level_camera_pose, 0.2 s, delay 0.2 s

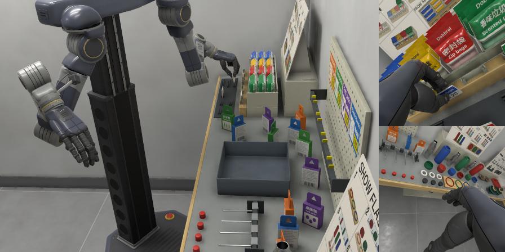R -351 600 995, 0 100 -1, 77 0 -64, 96, tips 15 -12 123, 21 106 124, 4 106 125, -13 107 122, -28 104 102. L 147 798 1958, 28 96 -4, -95 28 11, 0, tips 15 -40 124, 24 -53 125, 7 -53 125, -10 -42 56, -22 -42 51. Base. Camera 1708, -4 48 88, 100 9 0
R412650499500600499577500436096t500500500i500500500m500500500r500500500l500500500 L537699739528596496405528511000t500500500i500500500m500500500r500500500l500500500 B500500500

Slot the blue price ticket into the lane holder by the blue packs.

R412650499499600499576500436096 L542698762527596497404527511000t502487495i498506498m499506497
